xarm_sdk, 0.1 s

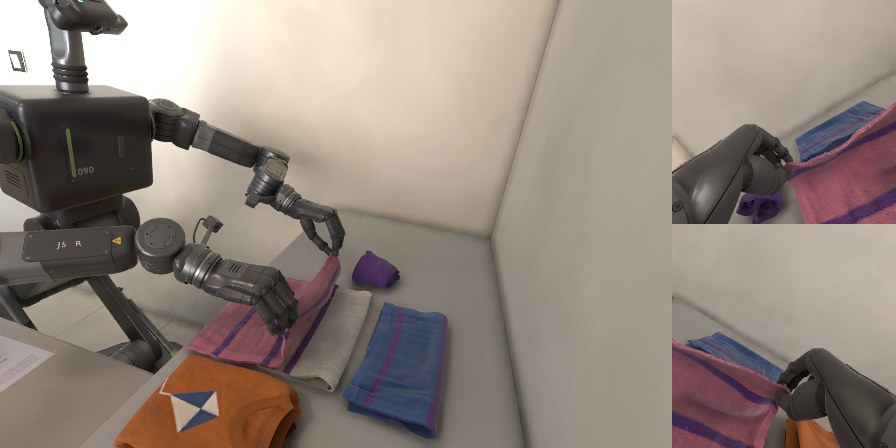R 684 -103 914, 46 25 -85, 85 15 50, 0, tips 17 43 123, 22 58 126, 4 57 125, -13 51 122, -28 53 109. L 639 150 916, 52 -6 -85, -85 -15 -50, 0, tips 16 -46 122, 22 -60 126, 4 -51 123, -13 -51 122, -28 -53 109. Base. Camera 954 -517 1304, -38 83 -40, 89 45 9
right.set_servo_cartesian([683.8, -102.7, 914.3, 149.4, -8.5, 105.0])
right.set_gripper_position(0)
right.move_thumb(16.7, 43.0, 122.8)
right.move_index(21.6, 57.8, 125.8)
right.move_middle(4.5, 57.1, 125.0)
right.move_ring(-12.7, 50.9, 121.9)
right.move_little(-27.6, 53.0, 108.8)
left.set_servo_cartesian([638.6, 150.2, 915.7, -149.4, -7.4, -84.1])
left.set_gripper_position(0)
left.move_thumb(16.0, -46.5, 122.0)
left.move_index(22.1, -60.5, 126.4)
left.move_middle(3.9, -51.4, 122.9)
left.move_ring(-12.7, -50.7, 121.9)
left.move_little(-27.6, -52.6, 109.1)
base.move(0.0, 0.0, 0.0)

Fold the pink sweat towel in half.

right.set_servo_cartesian([669.9, -109.7, 914.0, 149.9, -7.5, 104.4])
right.move_thumb(18.0, 60.3, 115.1)
right.move_index(20.7, 44.4, 120.1)
right.move_middle(4.7, 51.7, 122.4)
right.move_ring(-12.7, 50.8, 121.9)
right.move_little(-27.6, 52.9, 108.9)
left.set_servo_cartesian([624.0, 142.5, 914.5, -149.6, -6.8, -83.7])
left.move_thumb(17.8, -61.8, 114.6)
left.move_index(20.4, -43.9, 120.2)
left.move_middle(3.9, -51.1, 122.8)
left.move_ring(-12.7, -50.6, 121.9)
left.move_little(-27.6, -52.5, 109.1)
base.move(0.1, 0.0, 0.0)
